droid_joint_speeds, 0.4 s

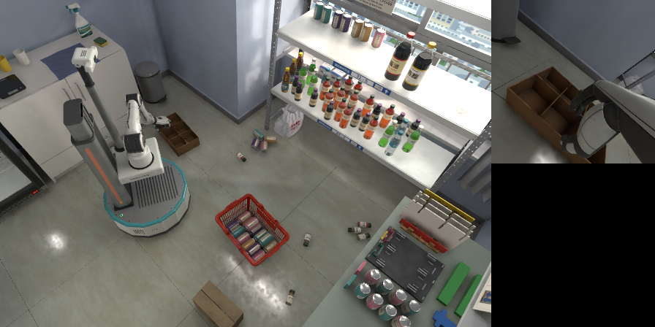R joints -82 78 79 96 -34 -31, 243 628 201, 0 0 -100, 88 48 0, 60, tips 21 26 177, 33 107 178, 9 108 177, -14 57 93, -31 56 84. Torso joints 198. Base. Camera 305 -1446 2333, 20 56 -81, 95 -33 1

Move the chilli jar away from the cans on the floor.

[0.00, -0.05, 0.05, 0.00, 0.00, -0.01, 0.56, 0.000, 0.000, 0.000, 0.000, 0.000, 0.000, 0.000, 0.000, 0.000, 0.000, 0.000, 0.000, 0.000, 0.000, 0.000, 0.000, 0.000, 0.000, 0.000]
